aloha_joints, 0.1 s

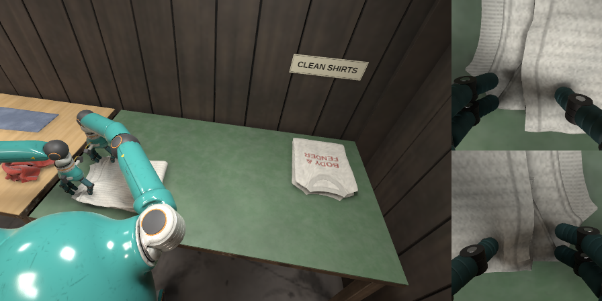R joints 128 7 -104 31 120 -81 -30, 603 99 833, 0 -1 -100, 24 97 -1, 53, tips 0 -36 145, 12 34 147, -12 34 147. L joints 113 69 -82 124 -87 81 -23, 420 149 836, 0 1 -100, -24 -97 -1, 52, tips 0 35 146, 12 -34 147, -12 -34 147. Torso joints 374. Base. Camera -227 -332 1652, 71 -13 -69, -13 -99 5
[1.964, 1.197, -1.425, 2.172, -1.514, 1.416, -0.402, 0.42, 0.000, 0.035, 0.146, 0.012, -0.034, 0.147, -0.012, -0.034, 0.147, 2.237, 0.126, -1.823, 0.536, 2.102, -1.413, -0.518, 0.42, 0.000, -0.036, 0.145, 0.012, 0.034, 0.147, -0.012, 0.034, 0.147, 0.374, 0.000, 0.000, 0.000]

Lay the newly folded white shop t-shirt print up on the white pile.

[1.955, 1.196, -1.429, 2.173, -1.526, 1.409, -0.401, 0.42, 0.000, 0.036, 0.146, 0.012, -0.035, 0.147, -0.012, -0.034, 0.147, 2.232, 0.122, -1.822, 0.536, 2.098, -1.408, -0.515, 0.42, 0.000, -0.035, 0.145, 0.012, 0.034, 0.147, -0.012, 0.033, 0.147, 0.374, 0.000, 0.000, 0.000]
